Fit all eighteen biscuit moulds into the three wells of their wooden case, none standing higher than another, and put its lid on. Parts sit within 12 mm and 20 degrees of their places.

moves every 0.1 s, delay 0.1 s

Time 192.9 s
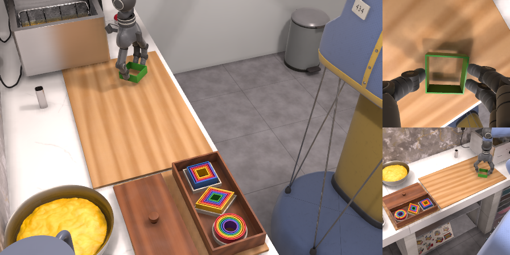C543 R447723580501600502543497590071t500453677i515546678m485546678e503602664

R512469474500506499500e495486486
R519478460500508499500e489488476
R524488452500509499500e486493472
R525495450500509498500e484495467
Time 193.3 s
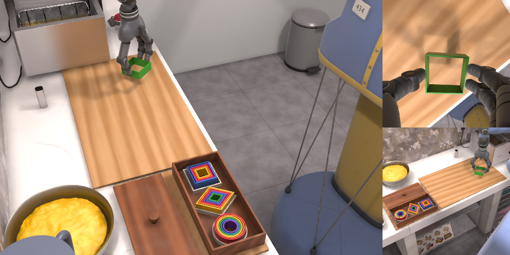C543 R453713565502600502552497585071t500453677i515546678m485546678e499596656

R525499450500509498500e484498467
R524499450500509499500e485498467
R525498450499509499500e486498465
R525498450499508498500
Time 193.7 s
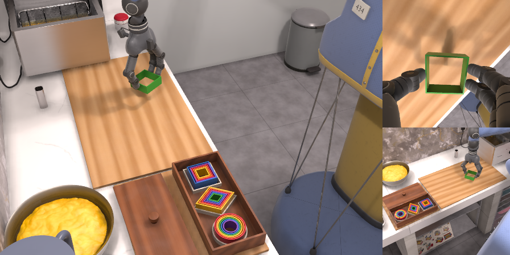C543 R462714547504600502562496578071t500453677i515546678m485546678e494594644

R525498450499508498500
R524499450500509498500
R524499451500509499500e488503461
R525498450499509499500e490502460
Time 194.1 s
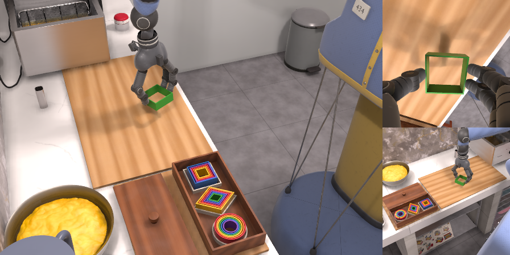C543 R473713522507600501572494569071t500453677i515546678m485546678e487594623

R525498450499509498500e491503460
R525498450500509498500e492503458
R524499450500508499500e493505457
R524499449499508499500e495505457
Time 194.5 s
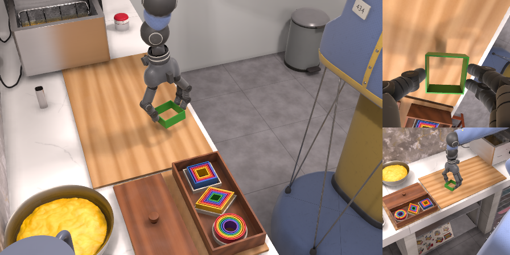C543 R482713504509600500580492560071t500453677i515546678m485546678e484593609

R524498450499509499500
R525498450500509499500
R525499451500509498500
R525499450500509498500e501506455
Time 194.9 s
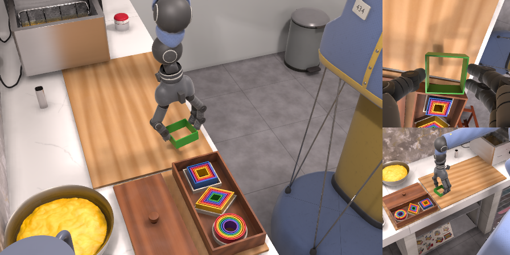C543 R493713480512599499587490548071t500453677i515546678m485546678e482596585

R523500452500508499500
R522499455500507499500
R519500463500507499500
R515503472499505499500
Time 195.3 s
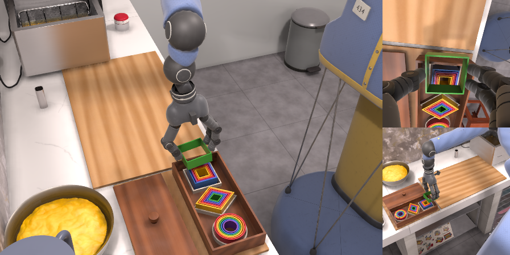C543 R501714462514599498592488539071t500453677i515546678m485546678e483597570

R510506483499503500500
R504506494
R502503499
R501501500
